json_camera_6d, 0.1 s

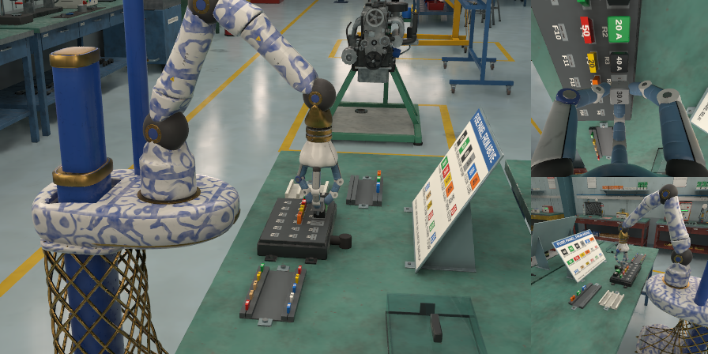R 123 54 1751, 1 94 33, 76 20 -61, 27, tips 0 -22 146, 20 11 146, -16 9 145. Base. Camera 705, -1 -95 -32
{"arm": {"position": [0.123, 0.054, 1.751], "rotation": [0.645, -0.259, 0.719, 0.764, 0.204, -0.612], "gripper": 0.027, "thumb": [0.000, -0.022, 0.146], "index": [0.020, 0.011, 0.146], "middle": [-0.016, 0.009, 0.145]}, "base": [0.000, 0.000, 0.000]}

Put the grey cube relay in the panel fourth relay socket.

{"arm": {"position": [0.123, 0.063, 1.754], "rotation": [0.645, -0.254, 0.720, 0.764, 0.197, -0.614], "gripper": 0.011, "thumb": [0.000, -0.012, 0.142], "index": [0.010, 0.000, 0.140], "middle": [-0.012, 0.006, 0.143]}, "base": [0.000, 0.000, 0.000]}
